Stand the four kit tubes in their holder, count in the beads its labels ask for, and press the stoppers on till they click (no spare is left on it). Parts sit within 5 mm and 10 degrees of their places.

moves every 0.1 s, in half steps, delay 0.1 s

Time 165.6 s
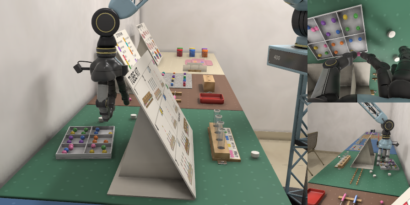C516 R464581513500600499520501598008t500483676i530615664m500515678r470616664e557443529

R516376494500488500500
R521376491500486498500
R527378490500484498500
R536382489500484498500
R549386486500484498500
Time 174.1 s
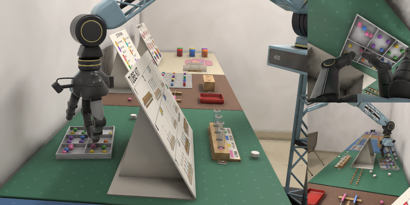C516 R457585480501600499454501589015t500479676i530625656m500518678r470625657e551461520

R506520500
R504524499
R502518500
R502510499
R503504497
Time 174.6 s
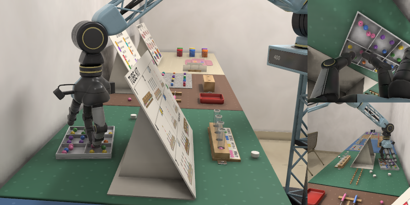C516 R458589480501600499454501589015t500479676i530625656m500518678r470625657e550462520

R503502495
R503502495
R501502494
R501500494
R503500495
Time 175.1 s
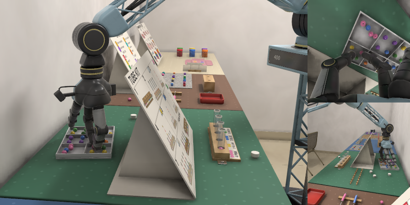C516 R459590478501600499454501589015t500479676i530625656m500518678r470625657e550463519

R503500495
R503500495
R503500495
R503498495
R503498495
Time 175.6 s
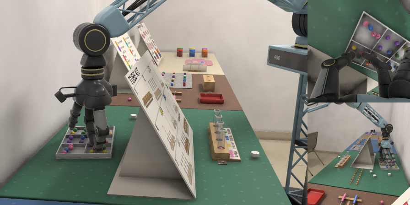C516 R460590477501600499454501589015t500479676i530625656m500518678r470625657e551463518

R503500495
R503500495
R503500495
R503500495
R503500495
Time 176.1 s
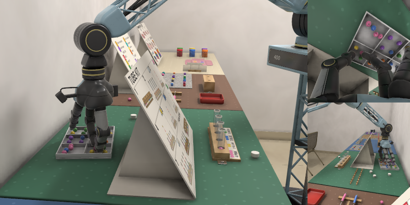C516 R461590475501600499454501589016t500479676i530625656m500518678r470625657e552463517

hold
R500496500
R497494503
R496492507
R495492511
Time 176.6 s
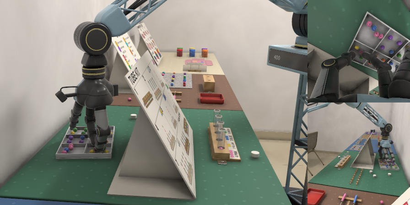C516 R461589475500600499454501589016t500479676i530625656m500518678r470625657e552463517

hold
hold
hold
hold
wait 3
R497508503
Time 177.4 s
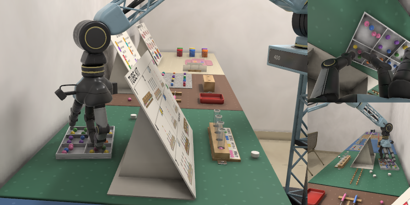C516 R460589476501600499454501589016t500479676i530625656m500518678r470625657e552462518

R497516505
R499520504
R500514502t500501500m500498500
R500510500t500505500m500494500
R500510500
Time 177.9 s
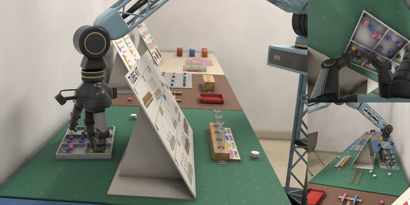C516 R460592477501600499454501589014t500480676i530625656m500518678r470625657e551464518

R500506500t500505500m500494500
Rt500501500m500498500
Rt500501499i500497503m500496498r500498502
Ri500494505r500495504
Ri500494505r500494505
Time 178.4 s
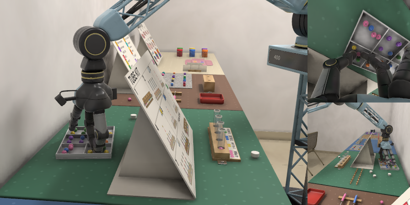C516 R460593477500600500454501589008t500483676i530624657m500515678r470624658e550464518

Rr500494505
Ri500496503r500496503
hold
hold
hold
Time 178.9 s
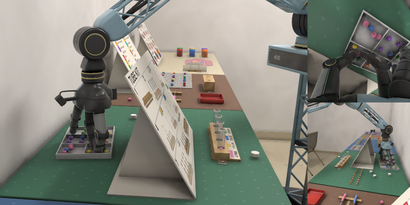C516 R460593477500600499454501589008t500483675i530617663m500515678r470616663e550465518

hold
R500502498i500499501r500499501
R500500498
R500496500
R500490500
